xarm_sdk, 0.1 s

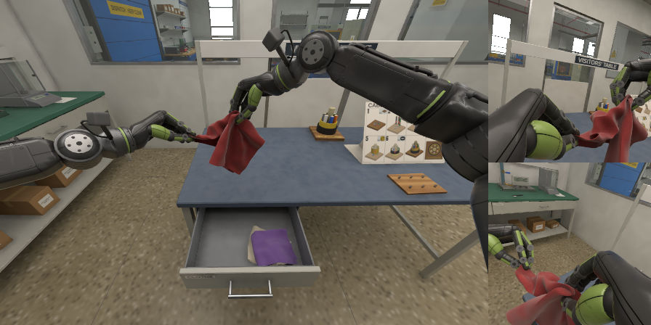R 550 18 1153, -14 45 -88, 81 56 16, 0, tips 15 43 122, 21 58 125, 4 58 125, -13 53 121, -28 55 109. L 537 143 1113, 24 -84 -49, -89 1 -45, 0, tips 12 -42 124, 19 -49 125, 2 -50 126, -13 -47 122, -28 -49 110. Base. Head 0 36. Camera 110 1 1335, 81 0 -59, 0 -100 0
right.set_servo_cartesian([550.1, 17.6, 1153.2, 169.8, -26.0, 129.2])
right.set_gripper_position(1)
right.move_thumb(14.8, 42.9, 122.1)
right.move_index(20.9, 57.7, 125.1)
right.move_middle(4.3, 58.3, 125.0)
right.move_ring(-12.9, 53.0, 121.4)
right.move_little(-27.8, 55.4, 109.2)
left.set_servo_cartesian([536.9, 143.2, 1112.8, -137.6, -48.0, -124.9])
left.set_gripper_position(0)
left.move_thumb(11.7, -41.9, 124.5)
left.move_index(19.0, -49.0, 125.1)
left.move_middle(2.4, -49.5, 125.5)
left.move_ring(-13.0, -47.3, 121.6)
left.move_little(-28.0, -49.1, 109.5)
base.move(0.0, 0.0, 0.0)
head.move(-0.1, 36.0)

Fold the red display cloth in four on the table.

right.set_servo_cartesian([550.6, 14.5, 1157.8, 166.8, -22.3, 130.4])
right.set_gripper_position(0)
right.move_thumb(17.9, 58.8, 115.1)
right.move_index(20.1, 45.2, 120.2)
right.move_middle(4.5, 53.1, 122.7)
right.move_ring(-12.9, 52.6, 121.3)
right.move_little(-27.7, 55.3, 109.2)
left.set_servo_cartesian([538.9, 141.2, 1128.5, -136.9, -41.0, -125.9])
left.move_thumb(17.8, -67.4, 112.8)
left.move_index(19.0, -33.5, 118.7)
left.move_middle(5.1, -40.9, 121.0)
left.move_ring(-12.9, -47.7, 122.0)
left.move_little(-28.0, -49.0, 109.5)
base.move(0.0, -0.1, 0.0)
